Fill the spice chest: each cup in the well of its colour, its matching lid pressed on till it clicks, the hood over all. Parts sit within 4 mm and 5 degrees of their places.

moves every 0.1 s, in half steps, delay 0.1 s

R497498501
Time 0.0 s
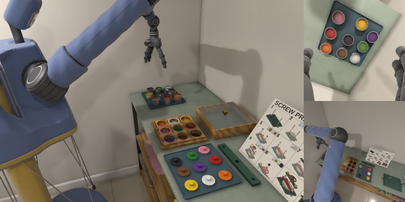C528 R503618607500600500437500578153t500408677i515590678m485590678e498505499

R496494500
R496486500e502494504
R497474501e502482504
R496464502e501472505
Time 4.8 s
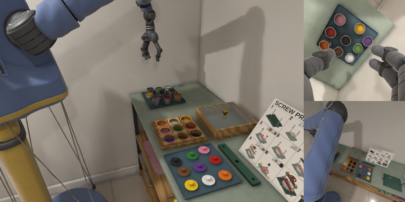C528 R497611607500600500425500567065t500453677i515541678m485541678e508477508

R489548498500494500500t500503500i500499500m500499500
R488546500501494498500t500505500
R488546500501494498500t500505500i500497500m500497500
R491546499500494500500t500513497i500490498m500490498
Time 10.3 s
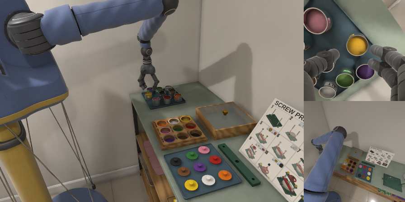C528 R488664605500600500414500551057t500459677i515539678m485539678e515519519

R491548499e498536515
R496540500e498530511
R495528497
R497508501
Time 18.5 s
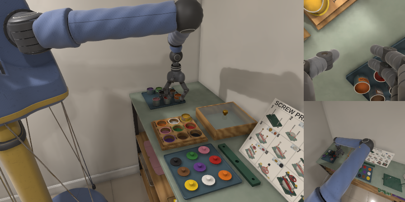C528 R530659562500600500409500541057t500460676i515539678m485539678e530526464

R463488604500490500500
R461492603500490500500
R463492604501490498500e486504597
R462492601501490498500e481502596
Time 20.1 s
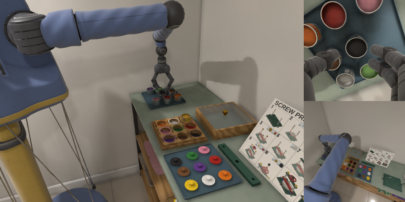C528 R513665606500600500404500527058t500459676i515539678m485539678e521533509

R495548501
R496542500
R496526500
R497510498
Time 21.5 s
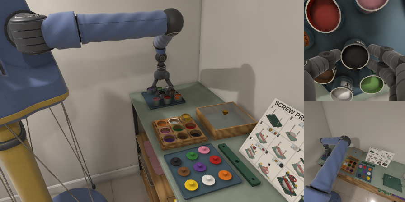C528 R512675606500600500404500527049t500463677i515534678m485534678e520539510

Rt500507498i500495499m500497499
Rt500511498i500492499m500494499
hold
R497490501t500510498i500492498m500492498
R497476501
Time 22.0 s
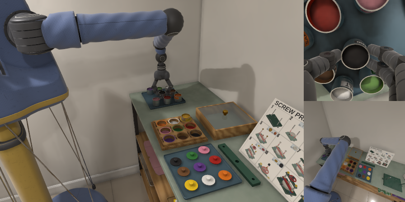C528 R512674606500600500404500527046t500465676i515533678m485534678e520539510

R497454501
R498430499e505456491
R504424479500502500500
R513436445500504500500
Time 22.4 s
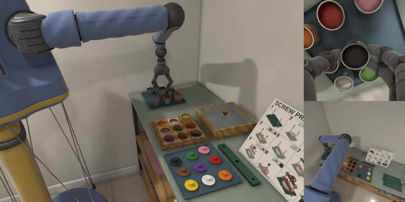C528 R513662605500600500404500528046t500465676i515533678m485533678e522530506

R522460417499508502500
R529478406499510502500
R530490401499512502500e519494411
R530496401500514500500e516494409
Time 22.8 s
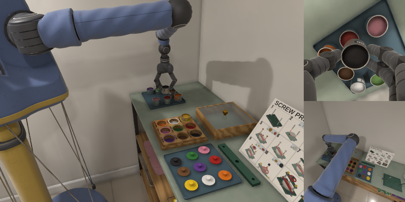C528 R520656585500600501406500535046t500465676i515533678m485533678e527527486

R527496402500514500500
R527494402497514501500
R528494400497514501500
R528494400500514500500e502500405
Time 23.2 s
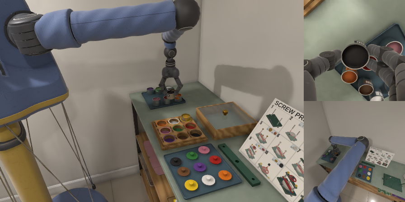C528 R527656563500600500411500545046t500465676i515533678m485533678e530526464

R530494401500514500500e498498407
R529494403500514500500e495500405
R527496402497514501500e492504409
R528494400497514501500e489504411
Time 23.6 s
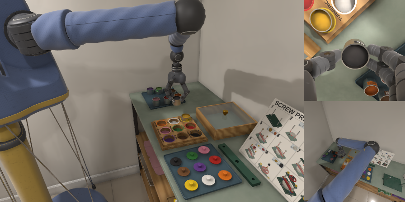C528 R534655541500600501416500554046t500465676i515533678m485533678e529526442

R530494401500512500500e484504408
R528496400500512500500e480506406
R527494402498514499500e478506409
R529494403498514499500e476504417
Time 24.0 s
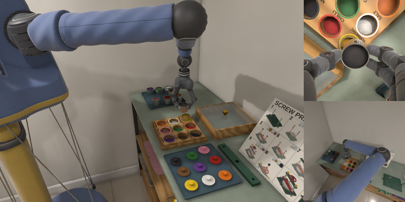C528 R542655519500600501422499562046t500465676i515533678m485533678e525526421

R529496403498514499500e473508421
R530498401500514500500e469510416
R527504406500512500500e470510426
R523514416498508499500
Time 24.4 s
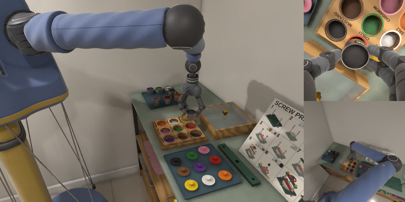C528 R549656497499600501429499570046t500465676i515533678m485533678e518527402

R518520436498506499500
R510522461
R503514483
R499504495
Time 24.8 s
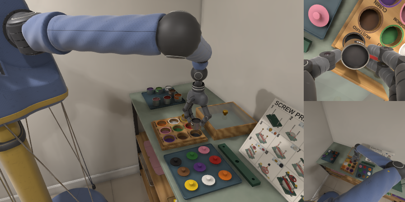C528 R552661488500600500430499572046t500465676i515533678m485533678e516530396

hold
hold
hold
hold
R497510501
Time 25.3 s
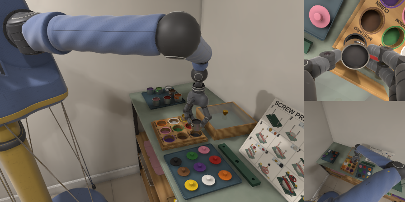C528 R552661487500600500431500572046t500465676i515533678m485533678e516530395

R495524501
R495530501
R497530501500500500500
R497524501
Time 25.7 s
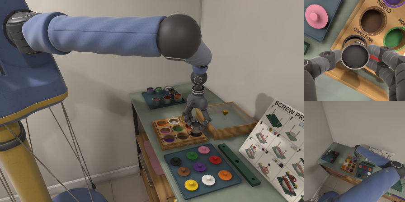C528 R552667487500600500430500572046t500465676i515533678m485533678e517532397

R496518500
R496516500500500500500
R497514501e504504509
R497512501e505502508
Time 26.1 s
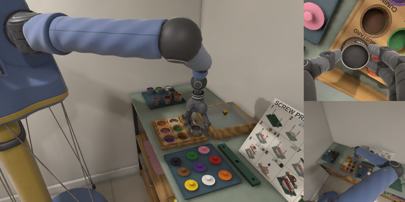C528 R552672487499600500430499572046t500465676i515533678m485533678e517534399

R498508499
R498504499
hold
hold
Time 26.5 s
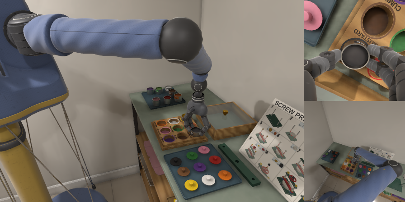C528 R552674487499600500430499572046t500465676i515533678m485533678e518534400

hold
Rt500505499i500496499m500496499
Rt500499500i500499500m500499500
Rt500498500i500501500m500501500
Rt500498500i500503500m500503500
Rt500497500i500504500m500504500
Rt500497500i500504500m500504500
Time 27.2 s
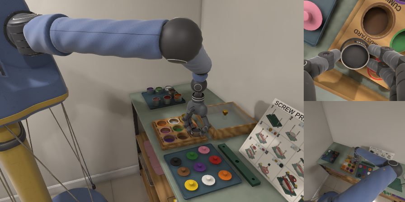C528 R552674487499600500430500572052t500462676i515536678m485536678e518534400

Ri500503500
hold
Rt500499500
R497494501i500501500
R497486501
R497474501
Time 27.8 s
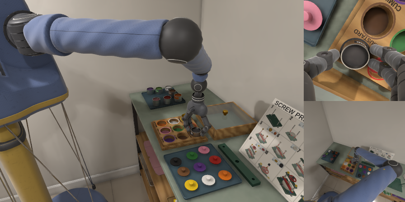C528 R552674487499600500430500572057t500460676i515539678m485539678e517534399

R494456510
R488438528
R480440556e513480532
R472462584e528482562
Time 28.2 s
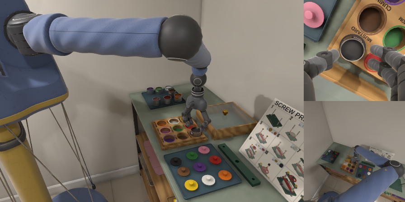C528 R551664491500600500431499572057t500460676i515539678m485539678e518530401

R467478604e534488582
R466488610e534494594
R465494607e530502593
R466488606e526498588
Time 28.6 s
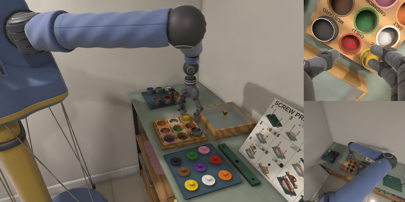C528 R544660514499600499430500572057t500460676i515539678m485539678e525528421

R464488605
R464490605
R463492606
R465492607e512502599
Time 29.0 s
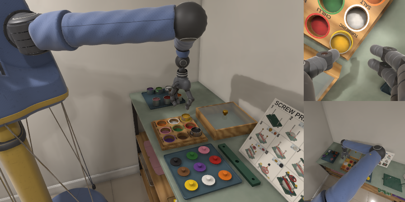C528 R536658537499600499431500572057t500460676i515539678m485539678e529528442

R465492607e509500597
R466490606e504502601
R466490606501500498500e501504599
R465494607e497508601
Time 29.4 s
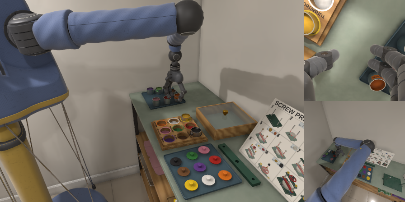C528 R529657560499600499430500572057t500460676i515539678m485539678e530527465

R466502601e494514595
R469508593e491520588
R474518573e491520572
R484520546
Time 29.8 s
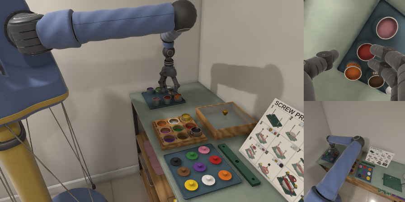C528 R522659582500600499430500572057t500460676i515539678m485539678e528530485

R490518520
R495508504
R497496501
hold
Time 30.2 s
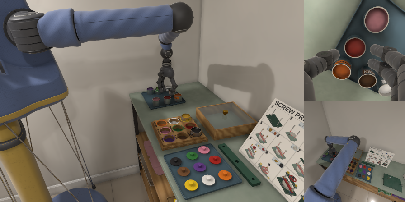C528 R520662586500600500430500572057t500460676i515539678m485539678e527532488

hold
R497512501
R497528501
R496542500
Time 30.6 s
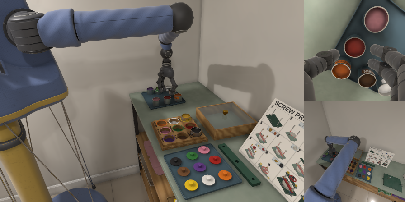C528 R520664586500600500430500572057t500460676i515539678m485539678e527534488

R497546498
R498538499
R497524501
R497510501
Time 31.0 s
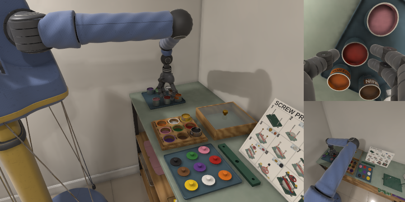C528 R520673586500600500430500572057t500460676i515539678m485539678e526540490

hold
hold
hold
Rt500505500i500495500m500496500
hold
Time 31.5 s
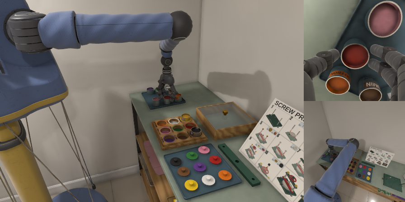C528 R520674586500600500430500572057t500460676i515539678m485539678e526540489

Rt500505500i500495500m500496500
Rt500505500i500495500m500496500
Rt500500501i500499500m500496500
Rt500499500m500496500
Rt500503499i500497499m500499500
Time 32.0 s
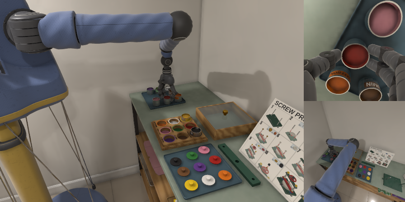C528 R520674586500600500430500572048t500464677i515534678m485533678e526540489

Rt500508498i500495499m500497499
Rt500512497i500492498m500495498
Rm500494498
R496488500m500493499
R496472500i500492499
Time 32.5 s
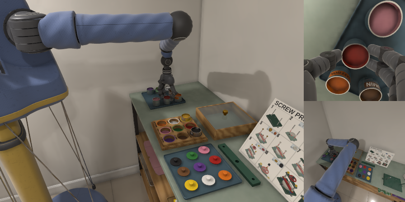C528 R520674586500600500430500572045t500466676i515534678m485533677e526540489

R498450499
R499424497e505456489
R506420475500494500500
R515438437500486500500
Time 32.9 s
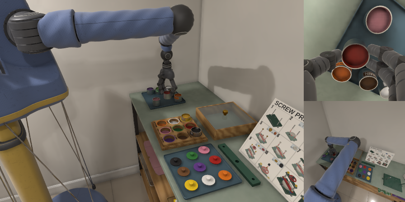C528 R521660584500600500429500571045t500466676i515533678m485533678e528531484

R527464406500482500500e511472408
R531484395499478502500e509478405
R533492396499476502500e504488409
R532496398500476500500e501492402
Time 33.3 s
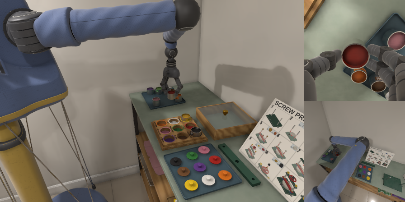C528 R529656562500600501419499558045t500466676i515533678m485533678e530525463

R530496397498476499500
R530490397498476499500
R529494396498476499500
R530494397500476500500e486494407
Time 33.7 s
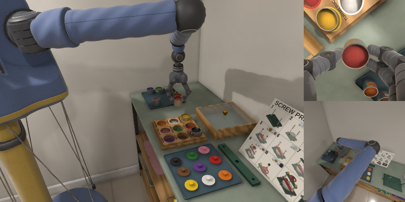C528 R536655539500600501409500542045t500466676i515533678m485533678e529524440

R533494396499476502500e483492412
R531496395499476502500e480498410
R528502400498478499500e479506419
R526510411499482497500e479510426
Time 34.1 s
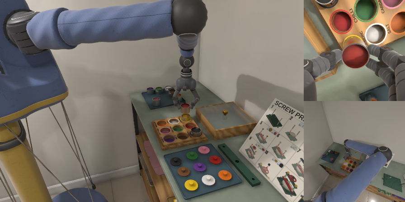C528 R544655516500600501403500525045t500466676i515533678m485533678e525523420

R519520430498488499500e485512448
R511522455498494499500
R505516480
R500506493
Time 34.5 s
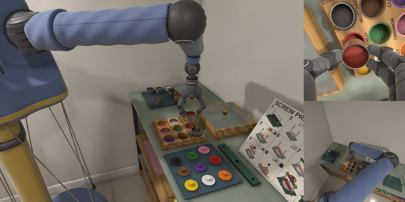C528 R548660505500600500402500519045t500466676i515533678m485533678e522525412

hold
R496496500500500500500
hold
R496504502
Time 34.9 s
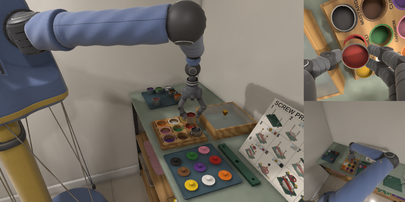C528 R548661505500600500402500519045t500466676i515533678m485533678e522525412

R498516503499500502500
R498526503e504532505
R498530503e503540499
R496528500
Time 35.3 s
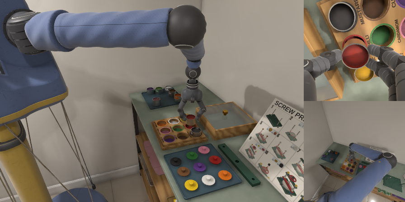C528 R548667505499600500402499519045t500466676i515533678m485533678e523530413

R496520500500500500500
R497516501
R499514502
R498512499
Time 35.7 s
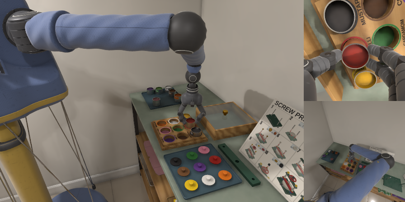C528 R548671506499600500402499519045t500466676i515533678m485533678e523533415

R497512498
R496508500
hold
hold
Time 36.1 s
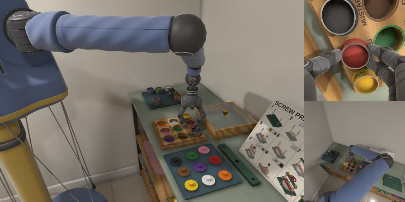C528 R548674505499600500402499519045t500466676i515533678m485533678e524534415

hold
Rt500505499i500496499m500496499
Rt500501500i500500501m500499500
Rt500498500i500502500m500502500
Rt500497500i500503500m500503500
Rt500496500i500504500m500504500
Rt500496500i500504500m500505500
hold
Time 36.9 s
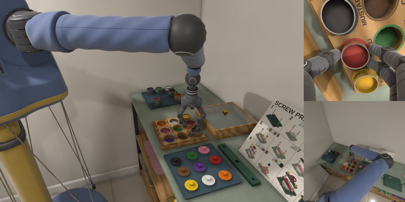C528 R548674505499600500402499519054t500461677i515538679m485537678e523534415

Rt500498500m500502500
hold
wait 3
R497488501
R497476501
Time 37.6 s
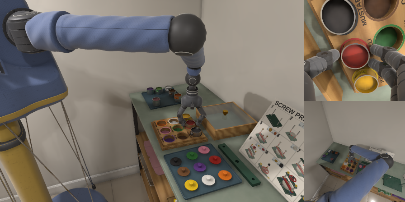C528 R548673505499600500402499519057t500460676i515539679m485539678e523534415

R498458508
R495440520
R490440548500498500500e510474534
R486458581
